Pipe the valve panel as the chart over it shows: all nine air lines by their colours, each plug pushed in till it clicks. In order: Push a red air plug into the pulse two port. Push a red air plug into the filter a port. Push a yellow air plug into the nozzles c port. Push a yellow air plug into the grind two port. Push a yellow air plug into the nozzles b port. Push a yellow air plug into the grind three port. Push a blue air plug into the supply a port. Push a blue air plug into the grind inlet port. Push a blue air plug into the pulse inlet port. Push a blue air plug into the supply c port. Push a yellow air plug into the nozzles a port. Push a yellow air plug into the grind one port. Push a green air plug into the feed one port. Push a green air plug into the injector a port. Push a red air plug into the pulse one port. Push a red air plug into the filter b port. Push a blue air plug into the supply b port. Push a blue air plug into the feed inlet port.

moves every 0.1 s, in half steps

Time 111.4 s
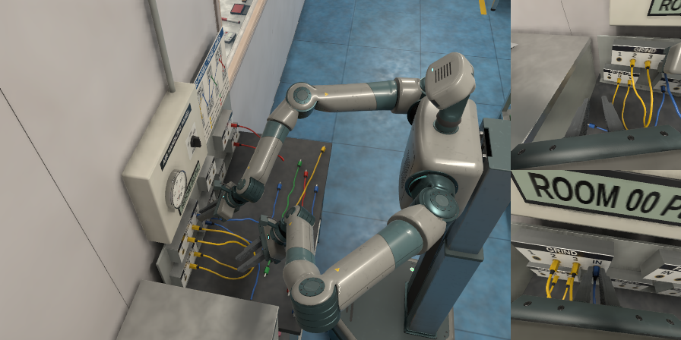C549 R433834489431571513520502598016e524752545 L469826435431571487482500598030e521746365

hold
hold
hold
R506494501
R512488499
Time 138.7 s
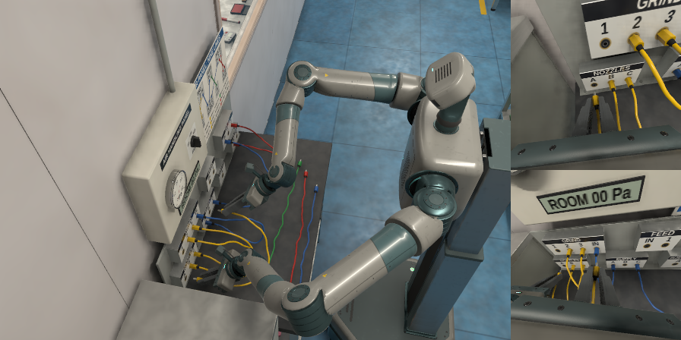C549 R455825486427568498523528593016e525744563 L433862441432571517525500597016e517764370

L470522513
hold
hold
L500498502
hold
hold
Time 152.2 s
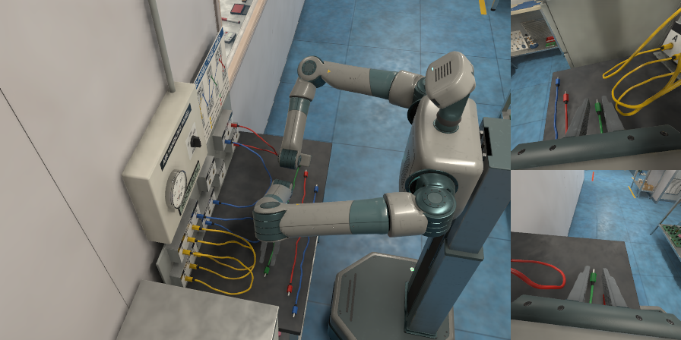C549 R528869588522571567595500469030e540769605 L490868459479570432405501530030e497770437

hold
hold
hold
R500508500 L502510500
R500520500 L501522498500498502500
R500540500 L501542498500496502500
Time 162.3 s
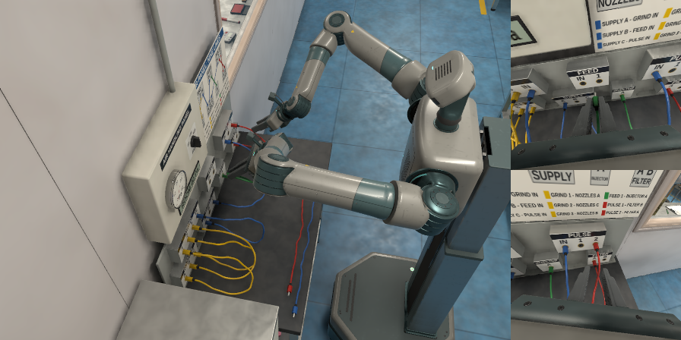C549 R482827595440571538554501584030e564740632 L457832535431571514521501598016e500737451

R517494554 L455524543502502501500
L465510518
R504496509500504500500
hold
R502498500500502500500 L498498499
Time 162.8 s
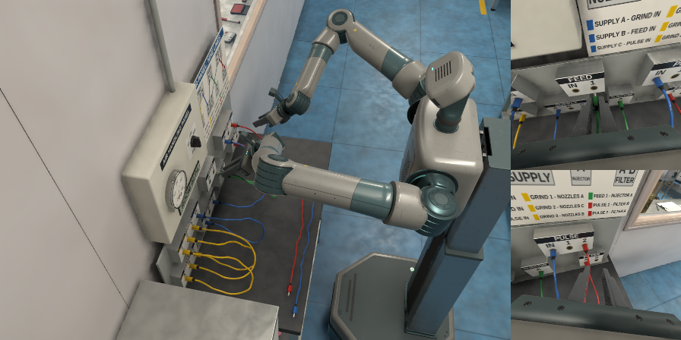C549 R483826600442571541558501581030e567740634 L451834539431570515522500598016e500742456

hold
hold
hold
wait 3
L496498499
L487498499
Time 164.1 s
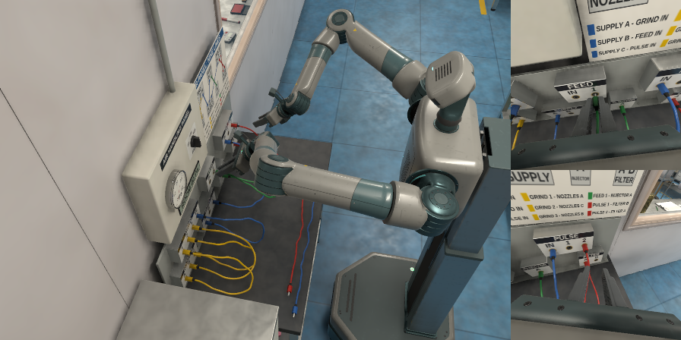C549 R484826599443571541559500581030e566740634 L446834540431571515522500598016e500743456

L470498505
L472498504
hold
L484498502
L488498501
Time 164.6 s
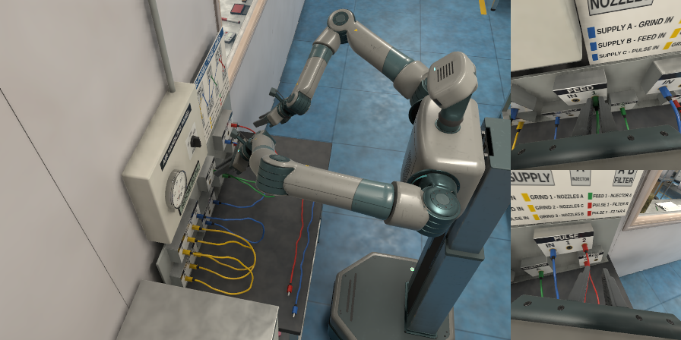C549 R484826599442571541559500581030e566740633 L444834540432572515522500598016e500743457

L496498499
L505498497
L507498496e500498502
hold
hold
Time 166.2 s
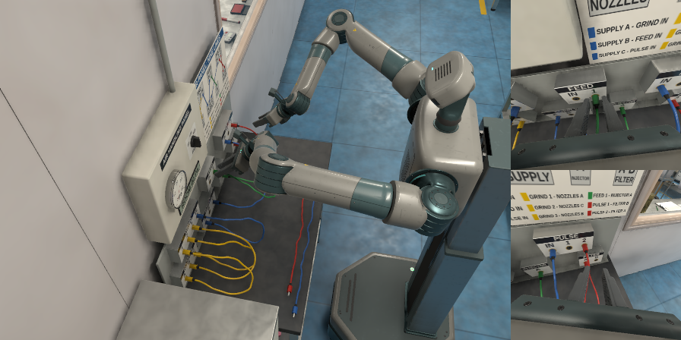C549 R483826600443571541559500581030e566740634 L446833540431570515522500598030e500741456

R517504494500510500500 L544462459500488500500
R529510491500522500500 L546470434500478500500
R544516486500532500500 L542486406500466500500
R557522481502542500500 L537500387500456500500e496494474
R568526476502548500500 L537512375500450498500e496500472
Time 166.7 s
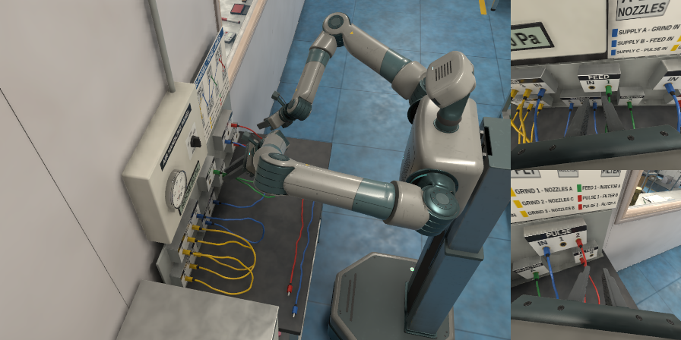C549 R489829598449571549570501571030e562742630 L454828527429570505506500600030e500736451

R576528472502552500500 L537518368500448498500e494508475
R581528469502552500500 L541520367500448500500e494514475
R584528464502552500500 L546520368500446500500e493516471
R587528457502552500500e443536441 L552520369498446500500e493518471
R588528453502552500500e439518430 L556522370498446500500e493522469
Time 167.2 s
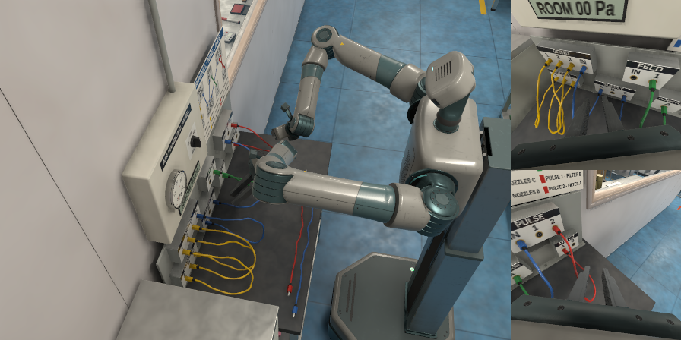C549 R505835592470571564591500543030e551750621 L462832502432571480472499596030e499737444

R591534448502554500500e436504418 L562522371498446499500e493526469
R592546444502554500500e436516418 L567522374498446500500e493524463
R591566442500552500500e441526413 L569520379500448500500
R585590441500548500500e449558421 L569518390500450500500e497520476
R580610445500544500500e459586429 L569518400498452499500e494528466
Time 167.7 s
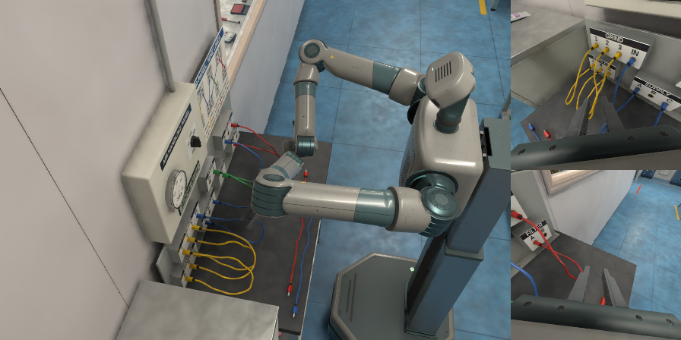C549 R522846581494571571600501509030e539754605 L474836478443571458440499580030e498741437

R572622446500540500500 L572518403498454499500e495530462
R559616454500532500500 L578520404498452499500e495536462
R543592465500522500500 L584520403500450500500
R528560477 L592532403500448500500
R516532488498506500500 L597552404500448500500
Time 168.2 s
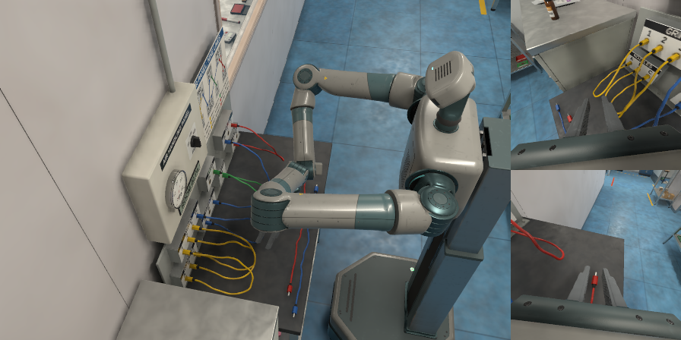C549 R533867573509570571599500488030e535772595 L489840459460571442418499557030e497747429

R507512494 L595578412498450499500
L589600422498452499500
L580612436498458499500
L568614447500464500500e508598482
L553596463500474500500e508578490
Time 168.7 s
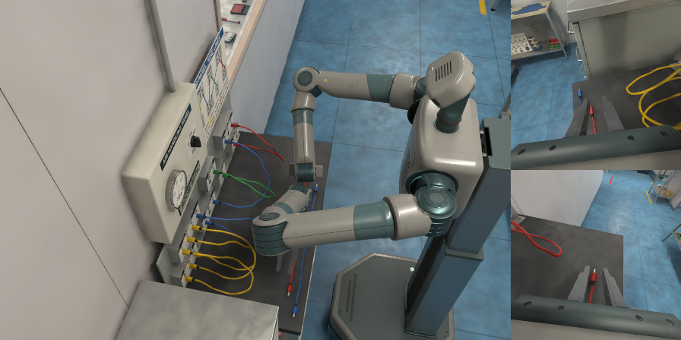C549 R533868572509571570599500486030e535774595 L506859444480570432404500528030e497765422

L533566476
L518534490
L509514496
hold
hold
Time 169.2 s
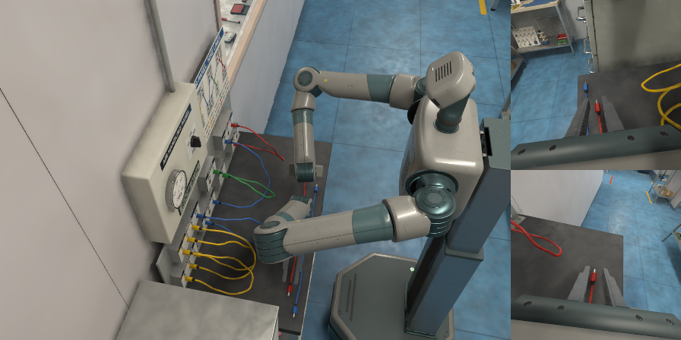C549 R533868572509571570599500487030e535774595 L510868441484570431402500522030e498772422

hold
R502510501 L502510500500498500500
R502522501500502500500 L502522500
R500540502500504500500 L500540500500496500500
R500552502500504500500 L500552500500494500500
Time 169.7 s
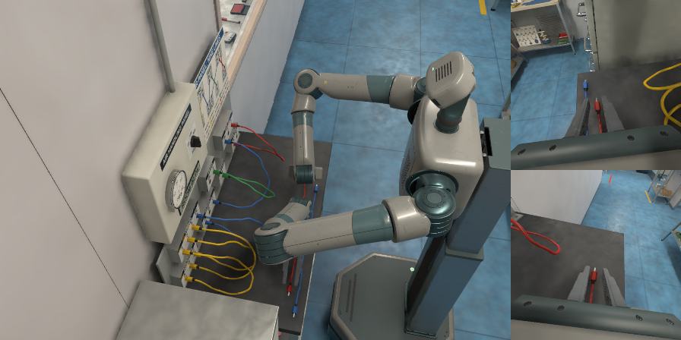C549 R533872573510571570599500485030e536776595 L510872440486570430402500520030e499774422

R500552502500504500500 L500552498
R502544501 L500544500500496502500
R502526501500502500500 L502528500
hold
hold
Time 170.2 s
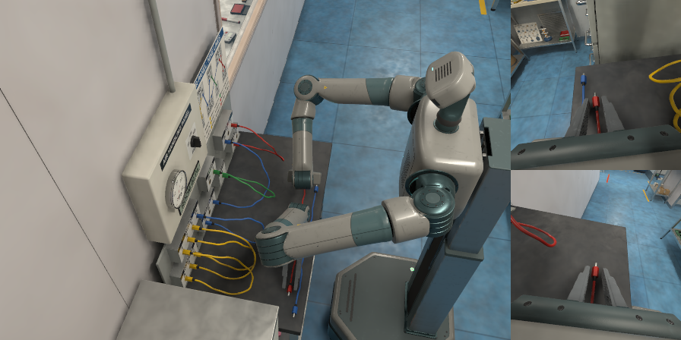C549 R533879573512570570599500484030e536782593 L510879440487570430402500518030e500780423

L502500500
hold
hold
R500498500500500500470 L502498500502500500470
hold
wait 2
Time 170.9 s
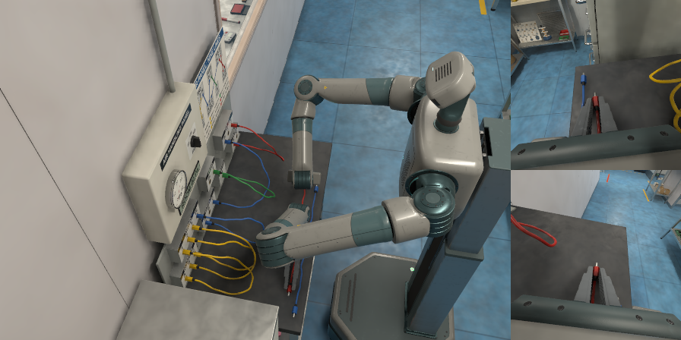C549 R533879573512570570599500484016e536782593 L510879440487571431402500518016e500780423

hold
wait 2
R502484500 L502482501
R502462500 L500462502
R499424502500498500500 L497426507e491448496
R494392510500494500500 L493394512498502500500e487424497
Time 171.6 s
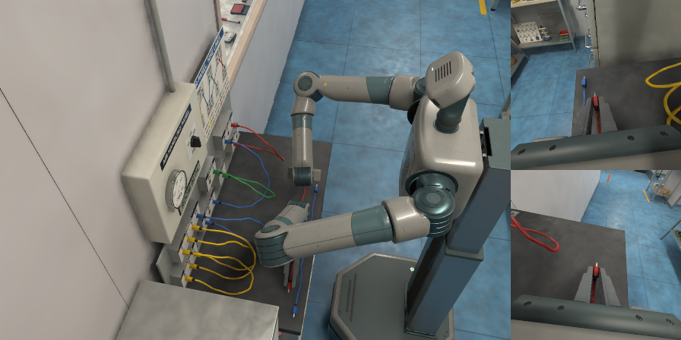C549 R533873573511571570599500484016e536778594 L509873441487571431402500518016e499777422

R483372524500486500500 L483372524500508500500
R470366540500478500500e508384541 L470366540500516500500
R461368552502470500500e516380550 L458368557500526502500
R452372558502464500500 L447374574500532502500e494384553
R447382562502460500500 L440382586501538504500e499378566
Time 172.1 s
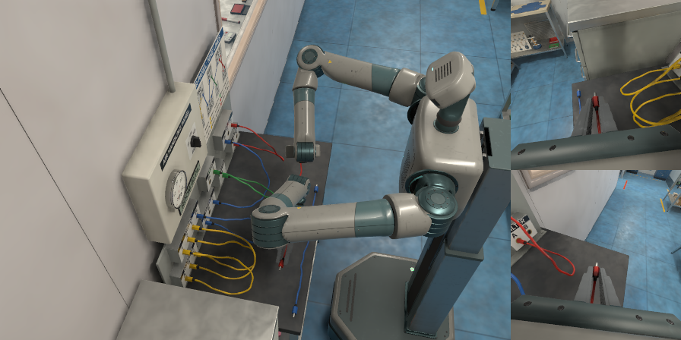C549 R526847581498571570600500502016e538756604 L502847451477572434405499532016e497757425

R443396564502458500500 L437396599503542503500e504386571
R441420565500454500500 L435418609503546503500
R437442566500450500500 L433440618505550503500
R436464562500448500500 L435464626505552503500
R436478560500446502500 L436478632505554505500
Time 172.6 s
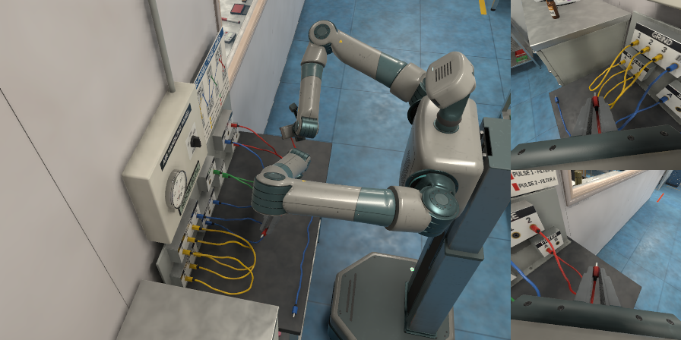C549 R513834594476571566594500534016e549740616 L489834473456573447421496561016e498741439

R436486554500446502500e568490573 L441486637505554505500
R439488549500446502500e579516582 L444488640507554504500
R442490544500446500500e589538590 L449486645507554504500e509498555
R446488541500446500500e597548591 L454486648507554504500e508504552
R449488536500446502500e599544584 L461484651507554504500
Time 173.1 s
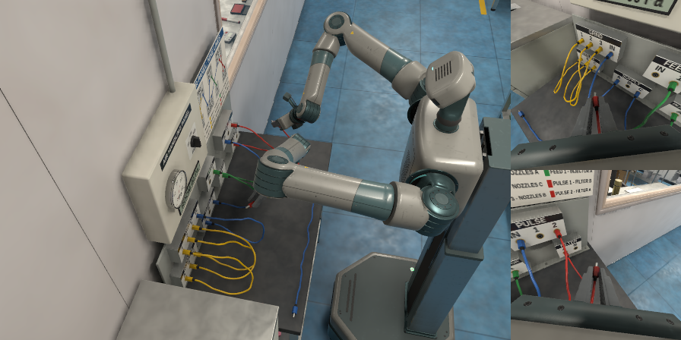C549 R501832604454571553575499566016e564742632 L478832502439573469448492585016e500739451

R452488532500446502500e600538576 L465484652507554504500
R457488528500446502500e594528562 L472484654507554503500
R460488524499446502500 L476484655507554503500
R462496521499446502500 L483482656507554503500
R461510519499448502500e579528541 L489482657507554504500
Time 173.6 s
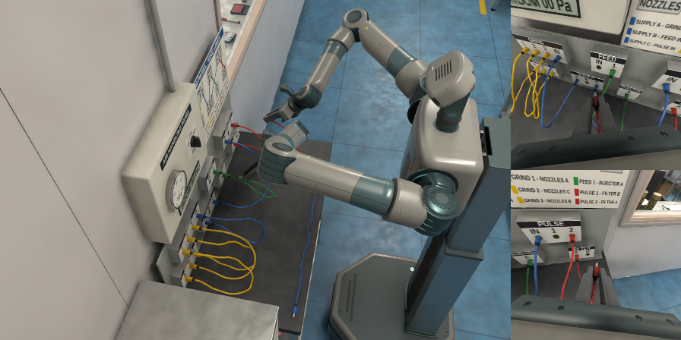C549 R492831610438571533547500588016e583747645 L472829533431572495481489598016e502738463

R455538519499450502500e558542530 L495482657507554504500
R449566520498456500500 L501482656507554504500
R442592517500466500500 L505482645507550503500
R442608515500478500500 L508484625507544503500e513508538
R441618512 L508488588506532501500e511504528
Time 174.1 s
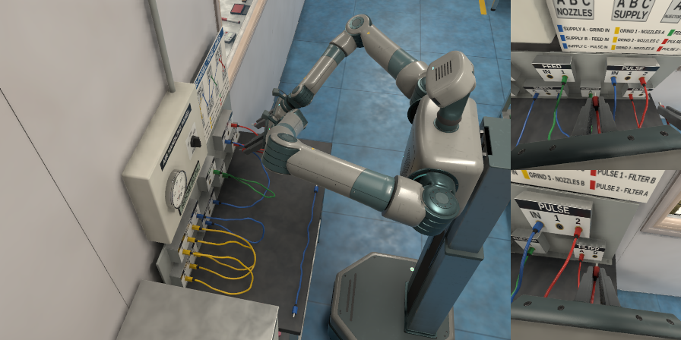C549 R481846614431571516523500597016e588755648 L472825562432571520514485598016e506739472

R443618509 L506492552504520501500e506504517
R441600510 L503494524
R441578510
R452548507
R468524503
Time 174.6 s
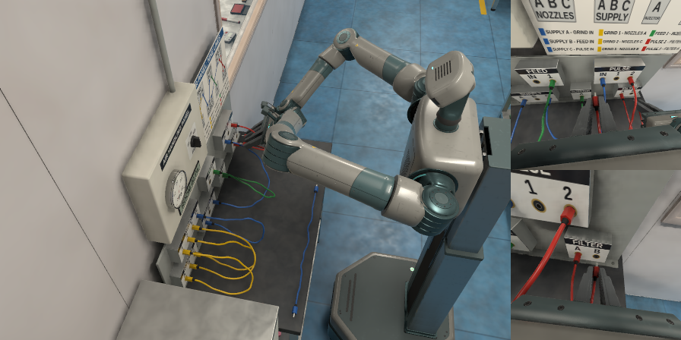C549 R470863617431571516522500598016e577765642 L472825567433570526521484597016e506739474

L503498497
hold
R500498498
hold
hold
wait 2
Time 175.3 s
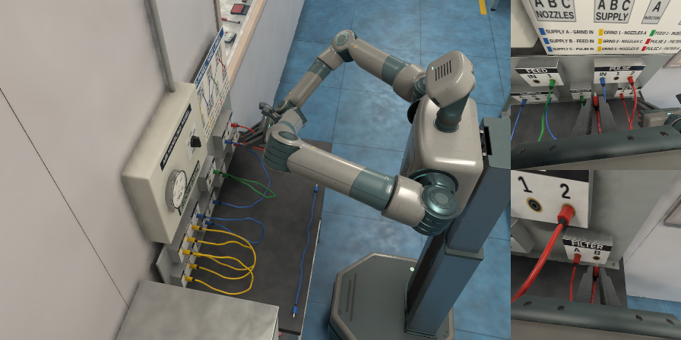C549 R468864617431571516522500598016e576766641 L473825567433570526521484597016e507739474

hold
L503498495
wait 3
R495496497
R487496497
R477496499
R471496500
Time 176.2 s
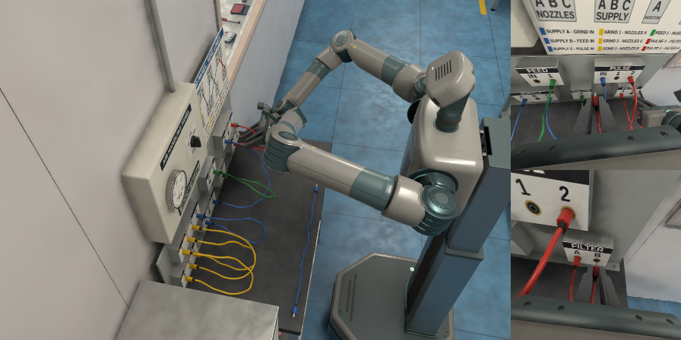C549 R466864617431571516522500598016e574766640 L473825567433570526520484597016e506739474

R468496503
R468496503
R468496505
R468496505500500502500
L500498498
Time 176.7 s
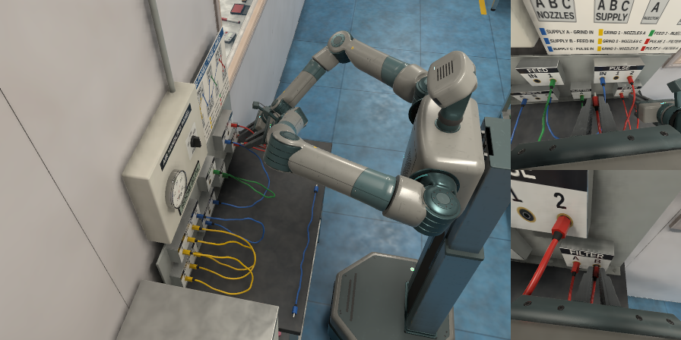C549 R463864618433572515522500598016e570765637 L474825567433570526521484597016e506739474

hold
hold
R488496503
R496496499
R503494497
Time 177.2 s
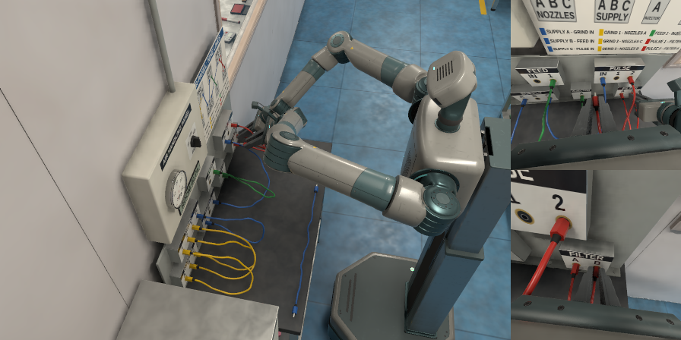C549 R462864618432572515522500598016e570765637 L473825567433570526520484597016e506739474

R505494497
hold
hold
hold
hold
hold
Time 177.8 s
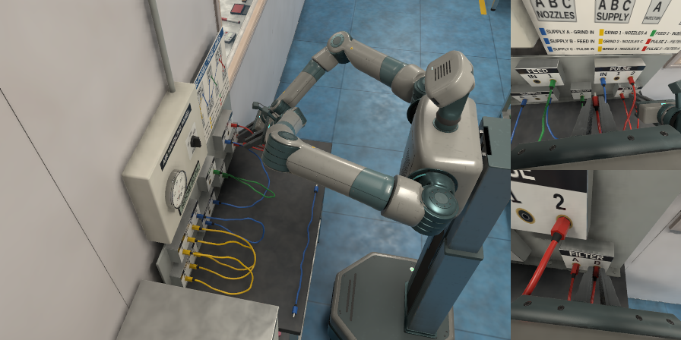C549 R462864618431571515522500598016e571766638 L473825567433570526520484597016e506739474

hold
R503494497500500502514
hold
hold
R503498497
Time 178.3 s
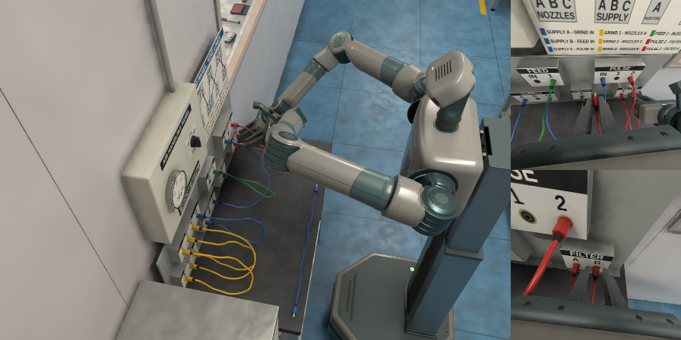C549 R462863618431571515522500598030e571766638 L473825567433570526521484597016e506739474

R505496497
R511488495
R527470492
R546446487
R566422485
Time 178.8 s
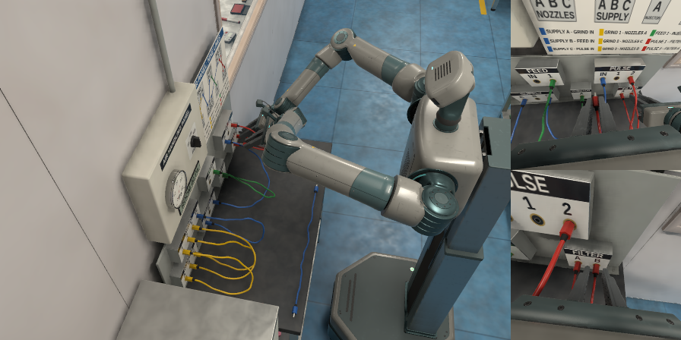C549 R466859617431570516522500598030e574764640 L473825567433570526521484597016e506739474

R578400482
R585384485 L503498505502500500500
R585374493e581424539 L503502522504502499500
R582376510e593438538 L500510555508502498500
R575384532e603458538 L495522594514502497500
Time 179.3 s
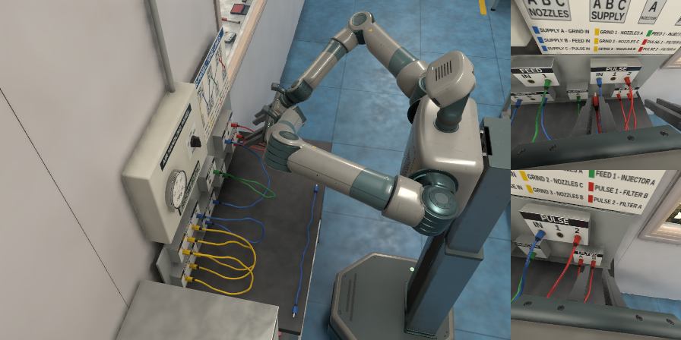C549 R482836616430570516522500598030e590752649 L473826572434570528521482596016e507740476

R559408542 L483534615516502496500
R539438544 L466540612516502498500
R521464530 L454540587514502499500
R509484514 L451528552
L458514524
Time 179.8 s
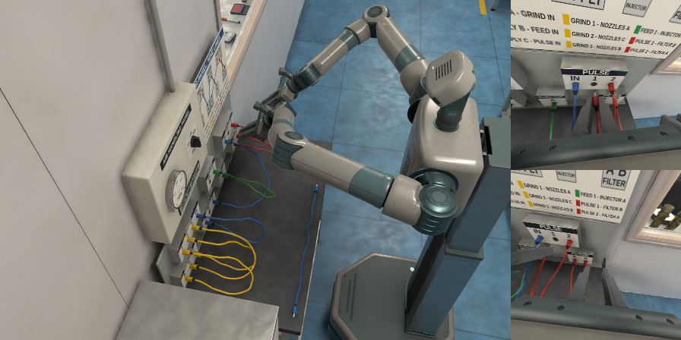C549 R488826623431570515522500598030e604748653 L465834590436569534521474594016e512753488

L475504508
hold
hold
hold
hold
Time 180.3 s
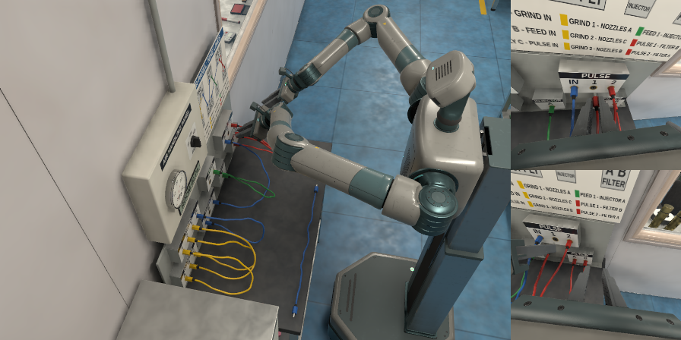C549 R489826623431570516522500598030e604748653 L463834591436568534522473594016e512755489

hold
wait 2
L495496497
L487496497
L477496499
L469496501
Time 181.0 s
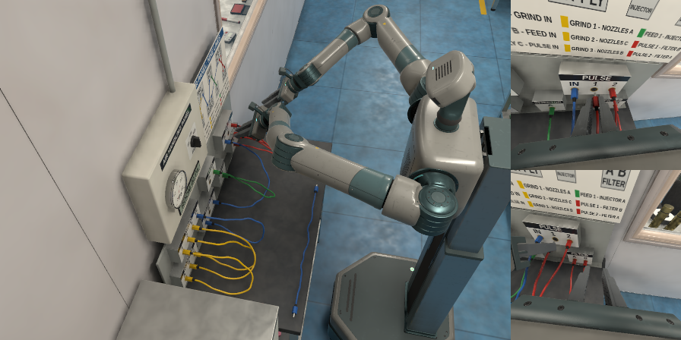C549 R489826623431570516522500598030e604748653 L461834591436568534521473594016e512756489

L468498503
L468498503
L470496503500500502500
L468496503
L472498502
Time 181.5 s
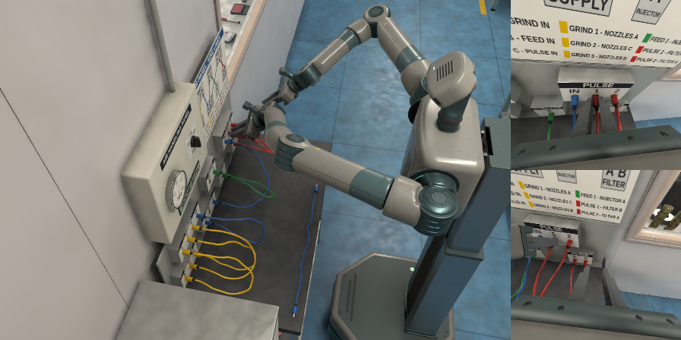C549 R489826623431570516522500598030e604748653 L457834592437569534521473594016e513758490

L474498502
hold
L485496499
L495496497
L505496495e500494500
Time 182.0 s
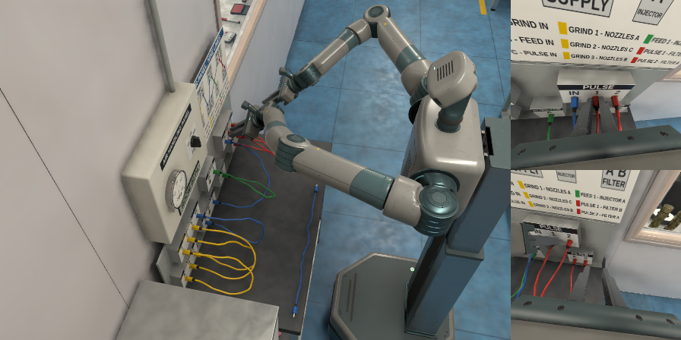C549 R489826623431570516522500598030e604748653 L456834592437569534521473594016e513758490

L507496494
hold
hold
hold
hold
hold
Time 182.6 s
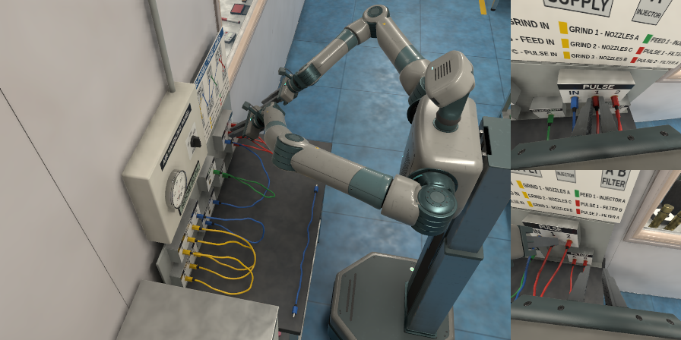C549 R488826623431570516522500598030e604748653 L456834592436568535522473594016e513757490

L505496495500500500514
hold
hold
hold
L505494497
